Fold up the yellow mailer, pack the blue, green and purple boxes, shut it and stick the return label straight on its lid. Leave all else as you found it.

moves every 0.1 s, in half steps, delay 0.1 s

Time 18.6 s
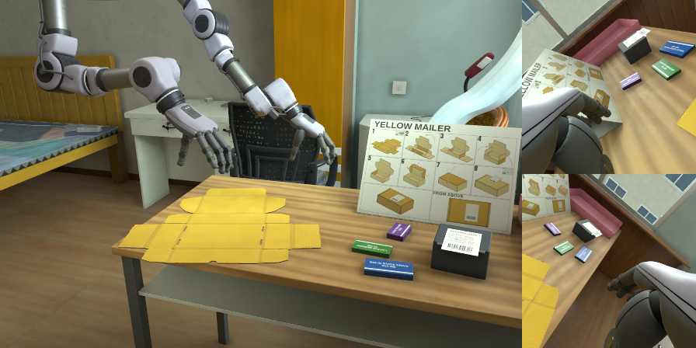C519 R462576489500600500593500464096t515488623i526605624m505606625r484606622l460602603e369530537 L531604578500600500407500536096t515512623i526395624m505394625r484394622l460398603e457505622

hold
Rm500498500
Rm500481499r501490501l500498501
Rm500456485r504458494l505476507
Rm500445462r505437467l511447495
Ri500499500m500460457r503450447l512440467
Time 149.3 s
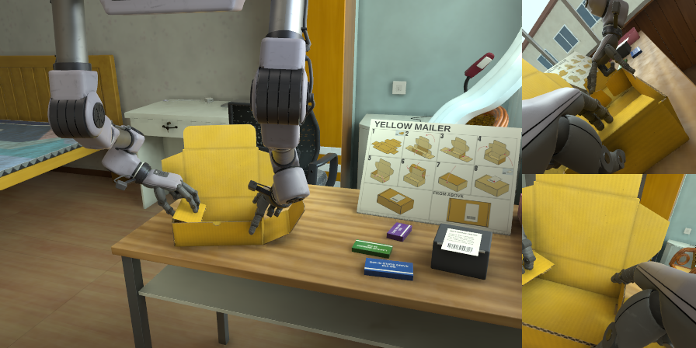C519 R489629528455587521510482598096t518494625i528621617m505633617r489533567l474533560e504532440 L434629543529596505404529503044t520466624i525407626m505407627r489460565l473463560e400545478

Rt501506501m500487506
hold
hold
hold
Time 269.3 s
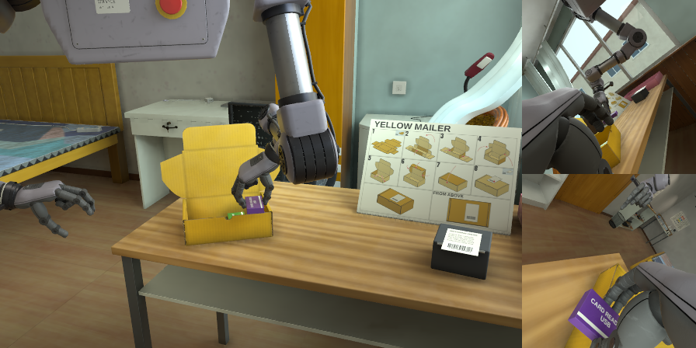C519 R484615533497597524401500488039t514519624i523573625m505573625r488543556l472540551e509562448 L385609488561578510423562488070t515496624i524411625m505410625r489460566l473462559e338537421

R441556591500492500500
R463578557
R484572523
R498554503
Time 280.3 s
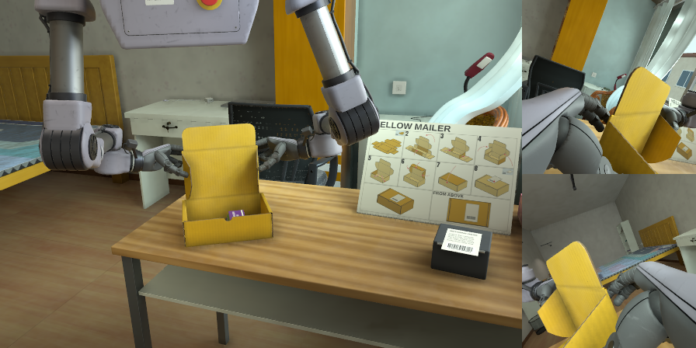C519 R487600565420544459445472579071t516504624i524590625m505589625r489540566l473538559e545555492 L442600557589544487472528408070t516496625i524411625m505410625r489460566l473462559e399558466

R508514449543498506500 L511514449543502506500t499500499
R507518448551500508500 L510518450552500507500
R505524452556500511500 L508524454555498509500
R506530453556500511500t499500500i500499500 L508530454555498509500
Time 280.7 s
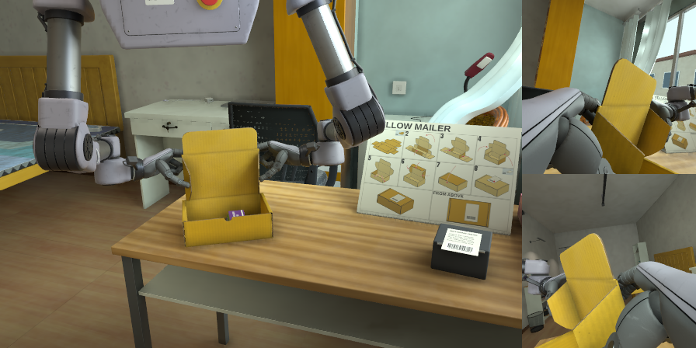C519 R489604555418552475446445564071t516505624i524590625m505589625r489540566l473538559e548553485 L444604548586551503469555423071t516496624i524410625m505410625r489460566l473462559e398556459

R505534455554500510500 L507536456555500509500
R504536461551502508500 L505536464551500508500
R505536468546500508500i500498500 L505534471546500508500
R502530476535500507500i500497500 L504528477536500505500
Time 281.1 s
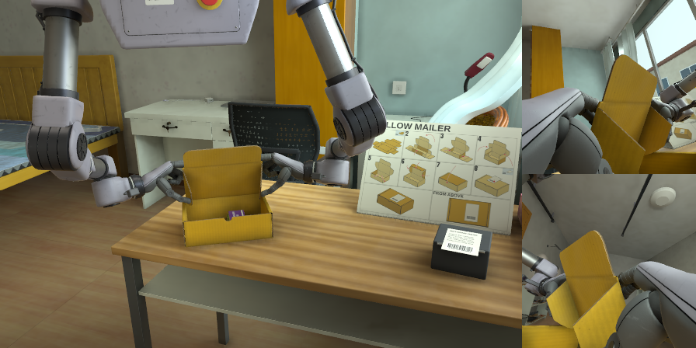C519 R490611547415552495451422539071t515504624i525591625m505589625r489540566l473538559e546554483 L445611540582552522465577447071t515496624i524410625m505410625r489460566l473462559e397555457

R499516490521500503500 L503516490521500503500t499499501i500502501
R499506497 L501506498
hold
Ri500497501 Lt500501500i500499500
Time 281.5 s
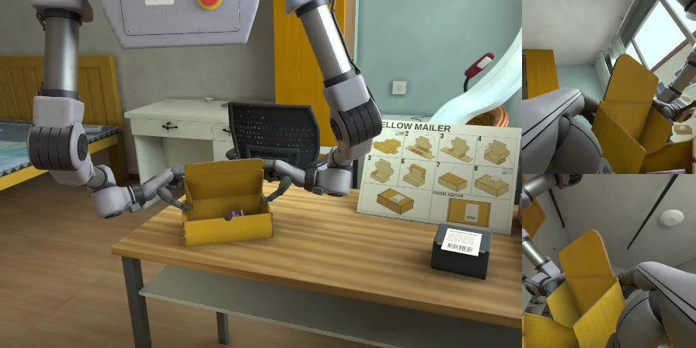C519 R490613546414551500452418532071t515504624i524590625m505589625r489540566l473538559e545554484 L446613539582551527464582454071t515496625i524411626m505410625r489460566l473462559e397556458

Lt500496500i500501500m500502500
R508500502t500501501 L492500498t500493500i500502500m500504500r500500498l500500498
R525500505i500497500 L475500495r500500497
R534500506i500496500 L466500494t500494500i500504500m500503500l500500497
Rt500503500i500499500m500499500 Lm500503500r500499498
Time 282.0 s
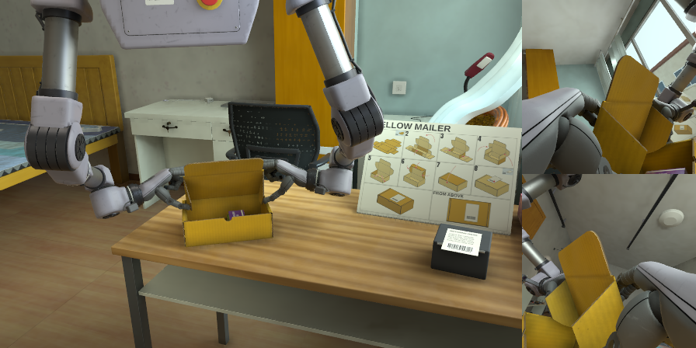C519 R494613547414551500452418532071t515504625i524590626m505589625r489540566l473538559e548553486 L442613539582551527464581454065t515492625i524411626m505414625r489460563l473462558e393555458

Rt500507500i500499500m500496500r500500498l500500499 Lt501494500i500505500m500503500r500499497l500500498
Rt500509499i500498500m500495499r500500497l500500497 Lt500504500i500500499m500497500r500500504l500500503
R500500500t500497500i500500499m500501500r500500501l500500501 L498500499500502500500t500507500i500498500m500494500
Rt500494500r500500502 Lt500509500i500497500
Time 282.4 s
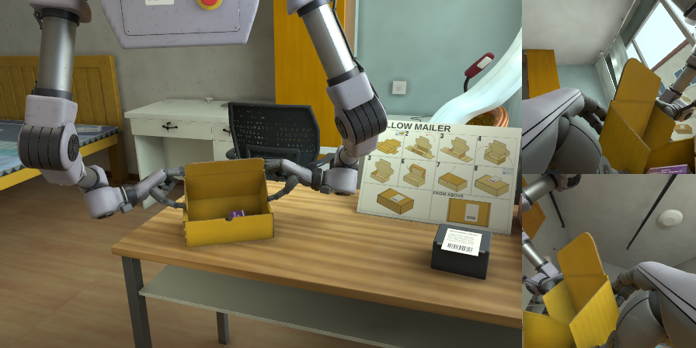C519 R495613547414551500452418532060t515512625i524589626m505585625r489540564l473538558e548553486 L441613538582551527464582454062t515491625i524413625m505414625r489460564l473463557e392555458

Rl500500502 Lt500504500r500500501
Ri500500501
Li500501500
hold
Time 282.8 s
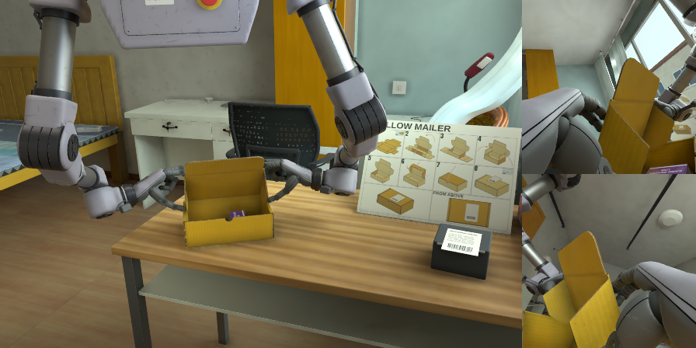C519 R495613547414551500452418532070t515505625i524590626m505589625r489540566l473538560e548553486 L441613538582551526464582455071t515496625i524410625m505410625r489460566l473462559e392555458

Ri500498500 L501502498
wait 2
R501502498
Li500502500
Ri500498500 L501500498
hold
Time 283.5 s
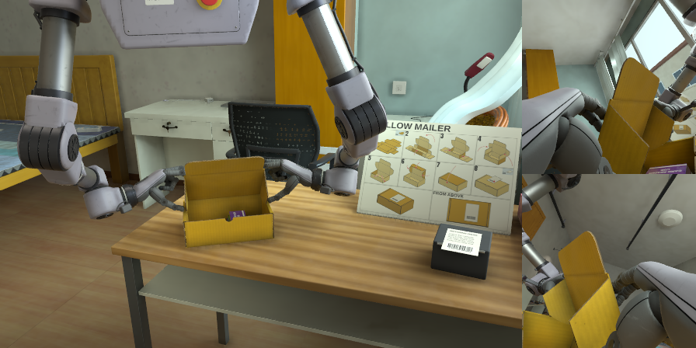C519 R495613547414551500452418532070t515505625i524590625m505589625r489540566l473538560e548553486 L441613538582551526464582455071t515496625i524410625m505410625r489460566l473462559e392555458

L502500497
Ri500497500 Li500502500
hold
L500500500
Ri500500501
Rt500497500i500503501m500502500r500499501
Rt500492500i501507501m500506500r501498515l501498507
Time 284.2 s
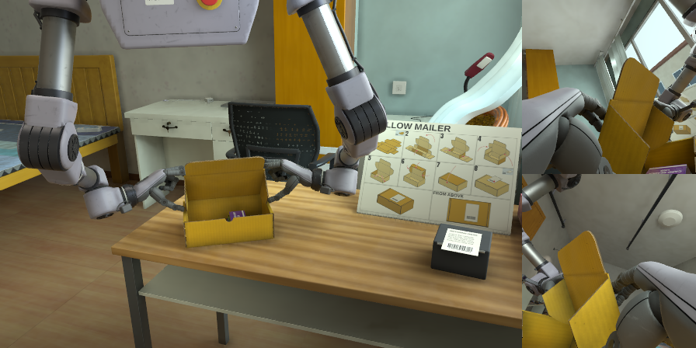C519 R495613547414551500452418532071t515504625i525591626m505589625r489540566l473538560e548553486 L441613538582551526464582455071t515496625i524411625m505410625r489460566l473462559e392555458

Rt500487499i501512499m500512500r500510540l500502529
Rt500487498i501512498m500514500r497550553l495528546
Rt500491498m500511499r495565537l488560535
Rm500506500r496552512l488560512
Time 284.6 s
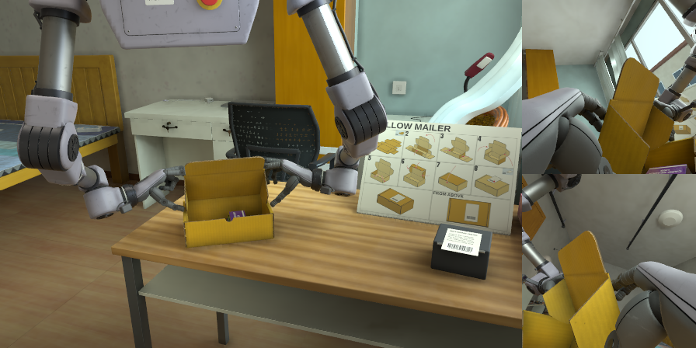C519 R495613547414551500452418532096t515490623i526605625m505604625r486581623l468565608e548553486 L441613538582551526464582455071t515497625i524411625m505410625r489460566l473462559e392555458

Rm500502500r498523499 Lt500499500
Rr499509499
Rr500504500l499503498
hold
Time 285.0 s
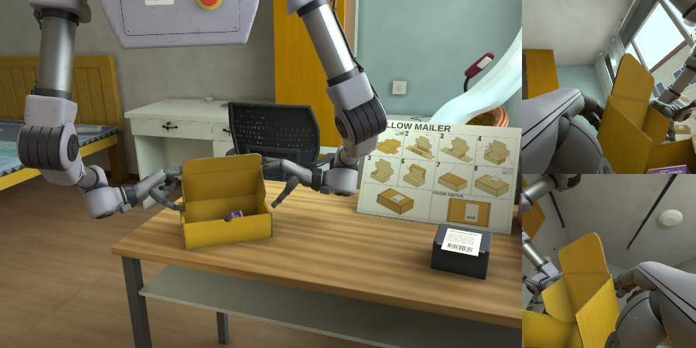C519 R495613547414551500452418532096t515488623i526605624m505606625r484607622l461601604e548553486 L441613538582551526464581455071t515497625i524411625m505410625r489460566l473462559e392555458

R499474513499500497500 Lt500498499
R498430536498502492500l500500501
R489396547496506486500l500499501 Li500502501
R475382539497508485500l500501500
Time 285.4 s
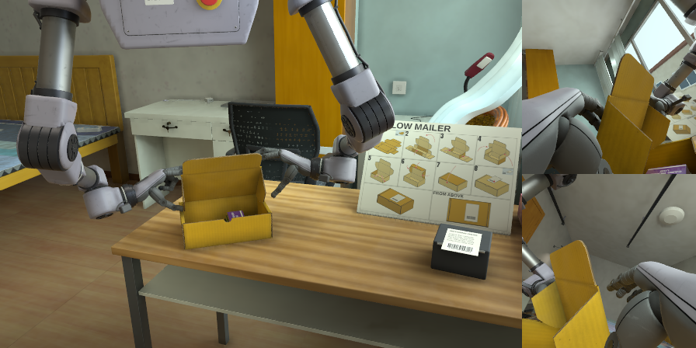C519 R494601553417556500447422534096t515488623i526605624m505606625r484607622l460601604e554549482 L441613538582551526464582455071t515496624i524410625m505410625r489460566l473462559e392555458

R455382522497510485500l500501500
R451404509496510486500
R469448501 Li500503500
Lt500498501
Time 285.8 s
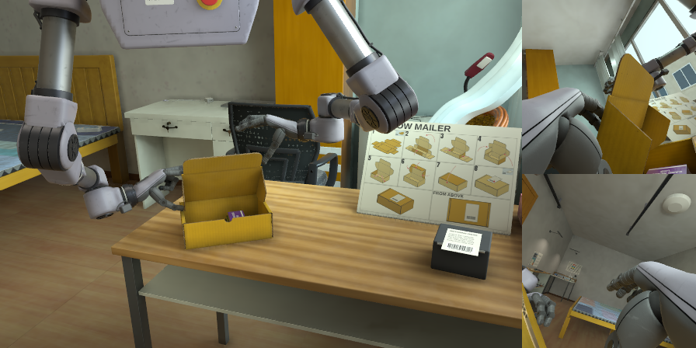C519 R487583556423564503442428539096t515488623i526605624m505606625r484607622l460602603e560544475 L441613538582551526464582455071t515496624i524410626m505410625r489460566l473462559e392555458

R500500500
R500500500500500500500
R498498499 L500500500i500503500
R489484498499502497500
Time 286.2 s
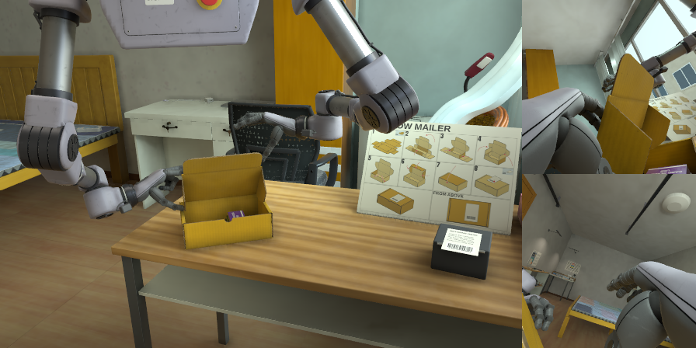C519 R486583556423564503442428539096t515488623i526605624m505606625r484607622l460602603e560544475 L441613538582551526464581455070t515495625i524410626m505410625r489460566l473462559e392555458

R474468497499504495500 L502502501i500504500
R440462477500504493500
R409466457499504490500 Lt500499500
R397470447499506490500 Li500503500
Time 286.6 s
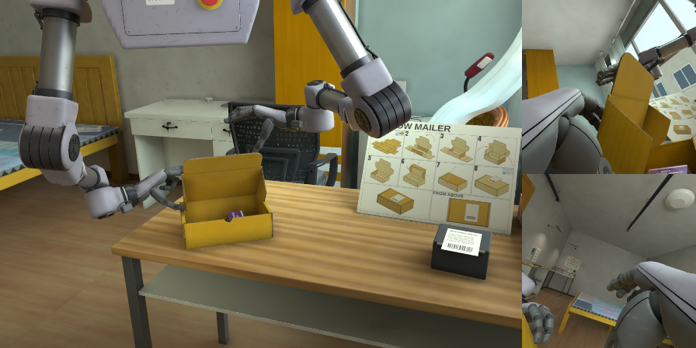C519 R475576551426568504439431541096t515488623i526605624m505606625r484607622l460602603e546548465 L441613538582551526464582455069t515495625i524411625m505410625r489460566l473462559e392555458

R406474450499506490500
R431490451499506490500
R468518447 L500500500
R502546441 L499492522490502497500
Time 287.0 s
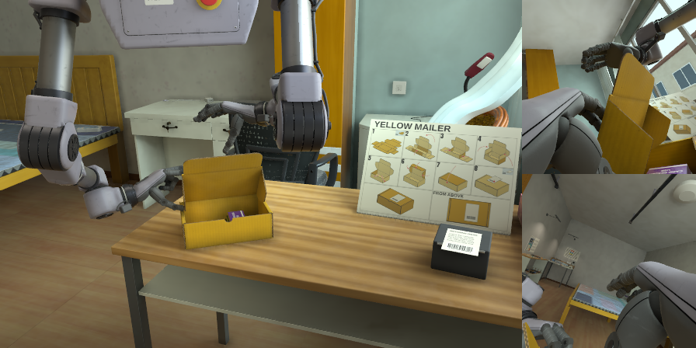C519 R460575541431572507437435544096t515488623i526605624m505606625r484607622l460602603e511546450 L440613538582551526464581455069t515495625i524411625m505410625r489460566l473462559e392555458

R516562436 L496472567469506489500t501500500
R511570437 L499464606454510483500i500499500
R508578442 L520474618450512483500t501500500
R508584449 L554494610450510483500t500499500i500497500
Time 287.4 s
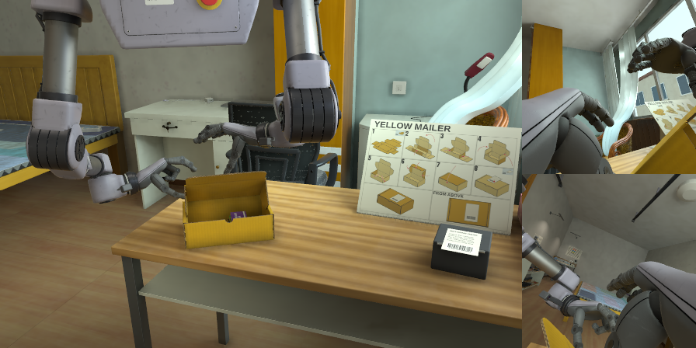C519 R463589528431572507437435543096t514489623i526605624m505606625r484607622l460602603e518541442 L441608555588547507468569436069t516496624i524412625m505410625r489460566l473462559e394559472

R512590456t501498500 L578512596453510485500t499500500
R507592467 L576526572461508487500i500499500
R504594477t501497499 L558536540473506491500
R502576485 L533534510484502495500
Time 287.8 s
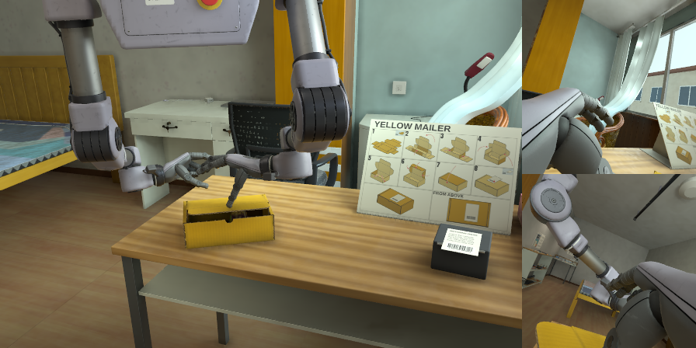C519 R464608521431572507437435543096t516489623i526605624m505606625r484607622l460602603e521542445 L457612570592537489469552420070t515496624i524411626m505410625r489460566l473462559e405561493

R501542491t500497499 L515520497
R502512497
hold
hold
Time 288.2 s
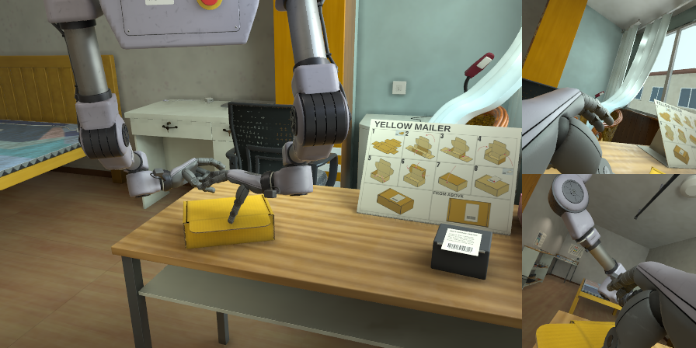C519 R464613520431572507437435543096t516488623i526605624m505606625r484607622l460602603e522544447 L459614570592536488470550419070t515496624i524411626m505410625r489460566l473462559e406561495

hold
L503514490500502500500
Rt499498499 L506528482
L504528486
L500522496
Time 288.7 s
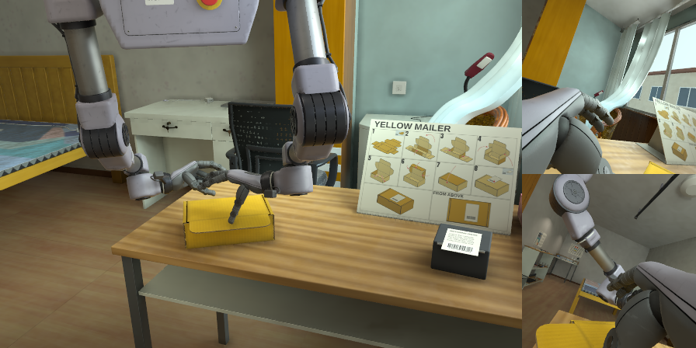C519 R464613520431572507437436544096t515487623i526605624m505606625r484607622l460602603e522544447 L459618568592536487469550419070t515496624i524411626m505410625r489460566l473462559e406561497

L500514500
R500500500t499500500
Lt494504500
Rt500501501 L503504499502500501500t493505500
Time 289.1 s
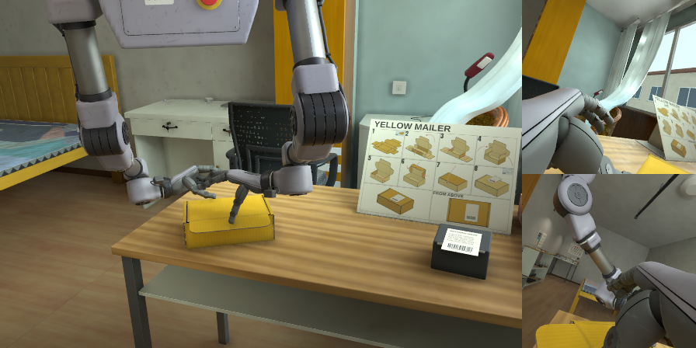C519 R464613520431572507437436544096t515486622i526605624m505606625r484607622l460602603e522544447 L459620568592536487469550419067t520492625i524411626m505410625r489460566l473462559e406561498

R501500498 Lt492506499
R504506486t500502501 Lt491506499
R505514475500502500500 Lt490507499
R502524480 Lt489507499
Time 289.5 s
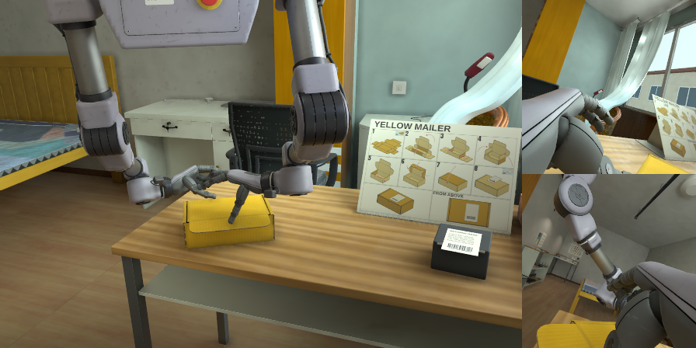C519 R465614518431572507437436544096t515489623i526605624m505606625r484607622l460602603e522543446 L459620568592536486468549419067t520493625i524411626m505410625r489460566l473462559e406561498

R501534491 Lt488507499
R503542488t500497499 Lt488508498
R504548477t500496499 Lt487508498
R502546485t499495498 L502506497t486508498
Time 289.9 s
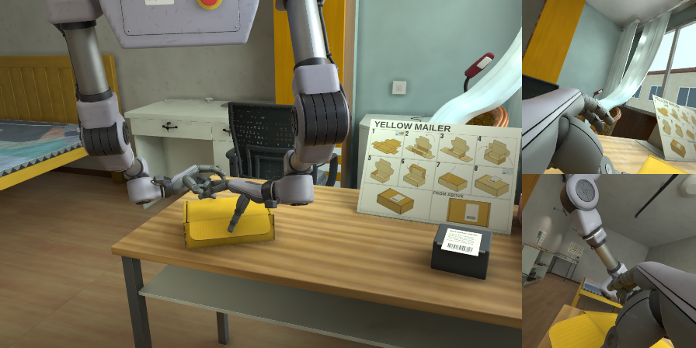C519 R465620515431572507437436544096t516491624i526605624m505606625r484607622l460602603e522545448 L459619568592536486469549419068t519494625i524411626m505410625r489460566l473462559e406561498

R499540502t499495498 Lt486509498
R499512518t498496499 Lt486509498
R497482526t497499500 Lt485510498
R496464535t496501500
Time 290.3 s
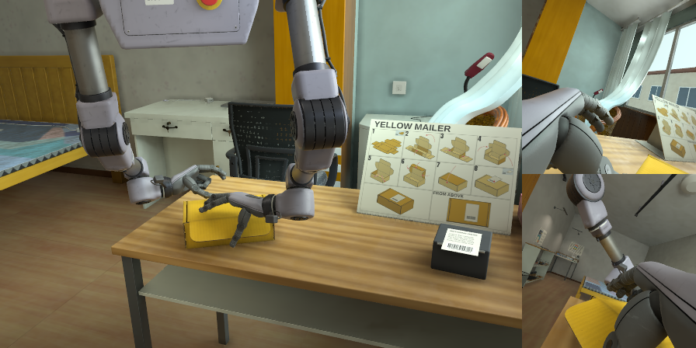C519 R465626515431572507438436545096t518483621i526605624m505606625r484607622l460602603e522547451 L459619568592536486469549419066t516492624i524411626m505410625r489460566l473462559e406561498

R492460542t495505502 Lt487513498
R493458552t493508503 Lt489516497
R492460558t492511503 Lt491521497
R492464562t491513504 Lt494524497
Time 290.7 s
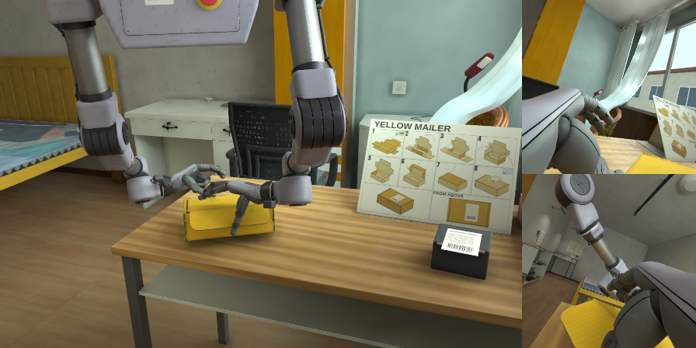C519 R464618522431572507438437545096t520480620i526605624m505606625r484607622l460602603e521547451 L459619569592537487468550419058t508484624i524411626m505410625r489460566l473462559e406561499

R489472558t490512503 Lt495527497
R493484535502498501500t492510503 Lt496528496
Lt497527496
R500496504t496508502 Lt497527495
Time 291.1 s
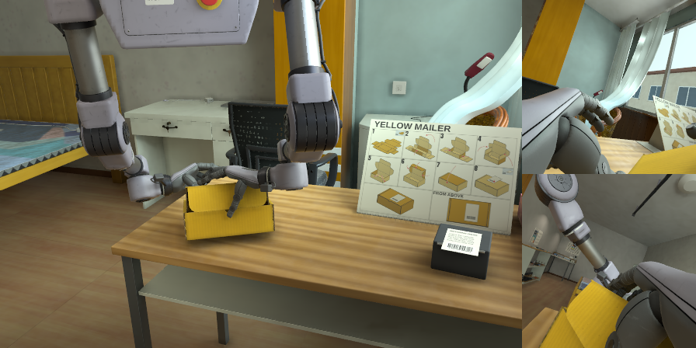C519 R463614531431572507438436545096t513487623i526605624m505606625r484607622l460602603e519549454 L459618569592537487468550419062t512488624i524411626m505410625r489460566l473462559e406561498

Lt497525496
Rt497508502 Lt496522496
R500498500t497509502 Lt497519497
R502502489 Lt497517497
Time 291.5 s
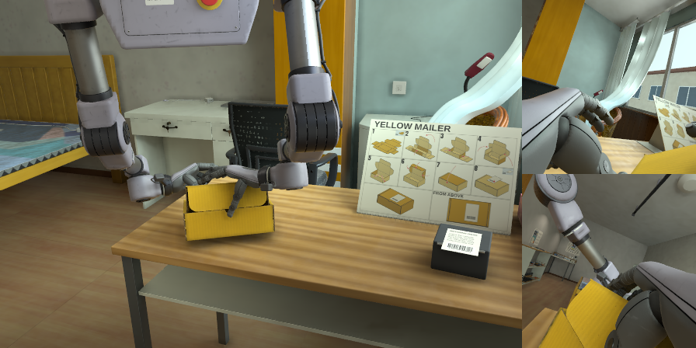C519 R463614531431572507438436545096t514487623i526605624m505606625r484607622l460602603e519549454 L459619569592537487468550420064t515489624i524411626m505410625r489460566l473462559e406561499

R501506482t497509502
R502510480 L503510488t495516497
R500512484t499506501
R502516485t500505501 L500506493t492514498
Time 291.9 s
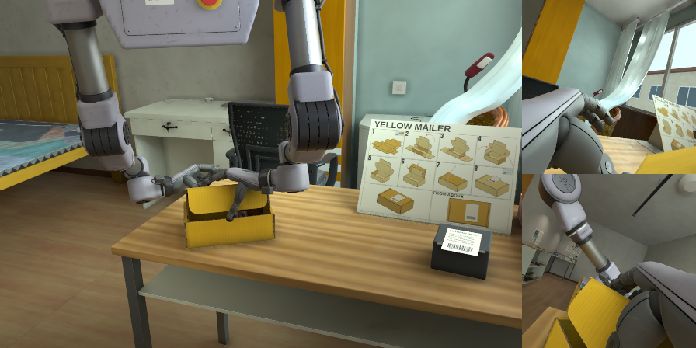C519 R463615528431572507437436545096t512491624i526605624m505606625r484607622l460602603e520548453 L460619568592537486468550419067t519493623i524411626m505410625r489460566l473462559e406561498

R501514487t501504501 Lt491513498
R499508495 Lt491513498
Rt501502501 L499506495t490513498
Rt501502500
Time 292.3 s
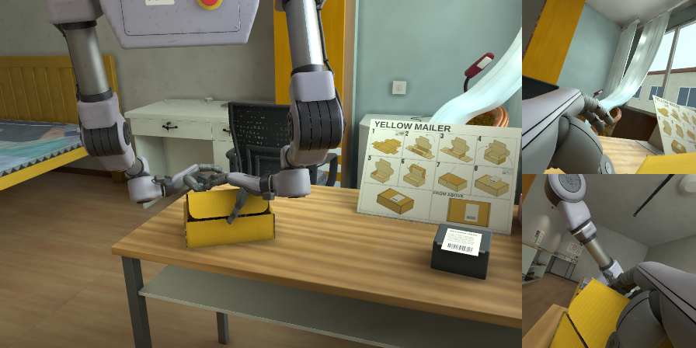C519 R464618526431572507437436544096t514493624i526606624m505606625r484607622l460602603e520548453 L460619568592536487469550419068t518494623i524411626m505410625r489460566l473462559e406561498

Rt501502500 Lt490512498
Rt501501500
Lt489512497
Rt500500499
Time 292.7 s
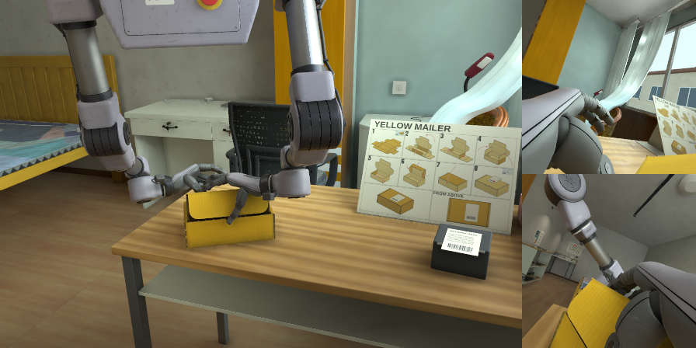C519 R464617526431572507437436544096t516492624i526606624m505606625r484607622l460602603e520548453 L460619568592536487469550419068t517494623i524411626m505410625r489460566l473462559e406561498

Lt489512497
hold
Lt490512498
Rt498500500
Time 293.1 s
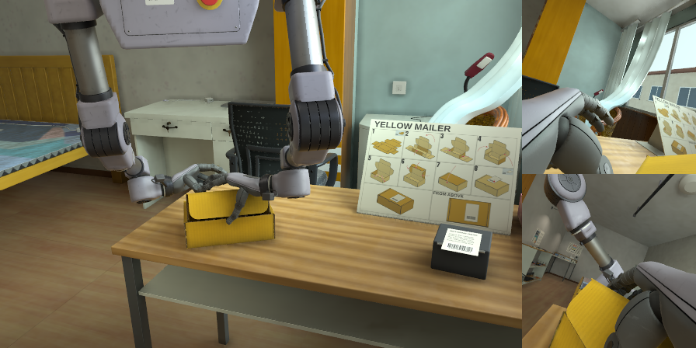C519 R463618526431572507438436545096t516491623i526606624m505606625r484607622l460602603e520548453 L460619568592536487469550419068t515494622i524411626m505410625r489460566l473462559e406561498

hold
hold
hold
Rt498500500
Rt497500500
hold
Rt497501500
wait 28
R500492500
R502486501500498500500
R501482505
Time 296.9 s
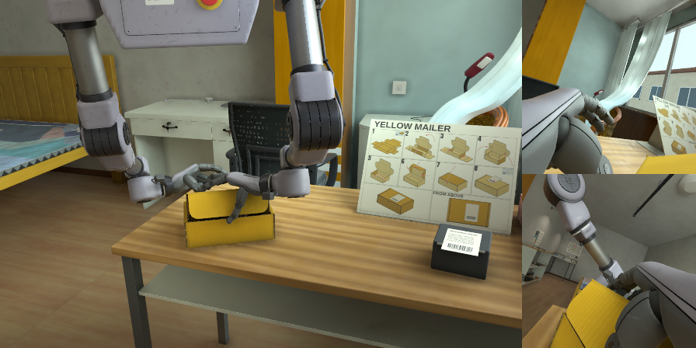C519 R464616526431572507438436544096t516492623i526606624m505606625r484607622l460602603e520548452 L460619568592536487469550419068t515493622i524411626m505410625r489460566l473462559e406561498

R502484508
R500486512
R500488516
R500492521
